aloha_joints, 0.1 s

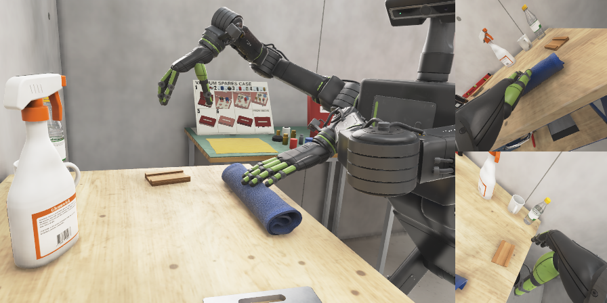R joints 126 58 -101 100 -94 79 -136, 514 -290 200, 0 0 -100, 100 -3 0, 96, tips 15 -12 123, 21 105 124, 4 106 125, -12 107 122, -28 104 102. L joints 85 0 -92 127 39 -116 113, 346 -71 10, 23 -2 -97, -97 4 -23, 31, tips 57 -103 75, 26 -144 95, 4 -154 101, -18 -146 96, -40 -123 85. Torso joints 343. Base. Camera 739 543 296, -37 -89 -26, -93 37 5
[1.483, 0.007, -1.613, 2.213, 0.673, -2.021, 1.966, 0.32, 0.057, -0.103, 0.075, 0.026, -0.144, 0.095, 0.004, -0.154, 0.101, -0.018, -0.146, 0.096, -0.040, -0.123, 0.085, 2.205, 1.010, -1.765, 1.746, -1.634, 1.386, -2.372, 1.00, 0.015, -0.012, 0.123, 0.021, 0.105, 0.124, 0.004, 0.106, 0.125, -0.012, 0.107, 0.122, -0.028, 0.104, 0.102, 0.343, 0.000, 0.000, 0.000]

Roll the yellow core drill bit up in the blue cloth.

[1.549, -0.028, -1.642, 2.247, 0.780, -2.015, 2.082, 0.31, 0.056, -0.104, 0.075, 0.027, -0.143, 0.097, 0.005, -0.154, 0.101, -0.018, -0.144, 0.098, -0.040, -0.122, 0.087, 2.201, 1.012, -1.767, 1.751, -1.638, 1.381, -2.368, 1.00, 0.015, -0.013, 0.123, 0.021, 0.106, 0.124, 0.004, 0.107, 0.126, -0.012, 0.107, 0.122, -0.028, 0.104, 0.103, 0.345, 0.000, 0.000, 0.000]
